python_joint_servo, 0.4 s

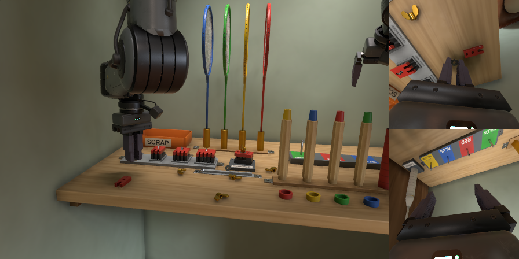R joints -2 18 1 123 -70 -79 88, 460 -256 268, 57 -8 -82, 16 99 2, 94. L joints -12 -6 36 100 -38 -87 59, 300 393 60, 0 0 -100, -83 55 0, 16. Torso joints 533. Base. Camera -450 80 318, 96 18 -22, 19 -98 1
right.servo_j([-0.032, 0.314, 0.009, 2.151, -1.213, -1.380, 1.530])
right.gripper.move(0.094)
left.servo_j([-0.207, -0.102, 0.620, 1.750, -0.669, -1.511, 1.025])
left.gripper.move(0.016)
torso.move(0.533)
base.move(0.000, 0.000, 0.000)

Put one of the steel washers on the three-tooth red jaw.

left.servo_j([0.004, 0.033, 0.479, 1.534, -0.857, -1.543, 0.723])
left.gripper.move(0.013)
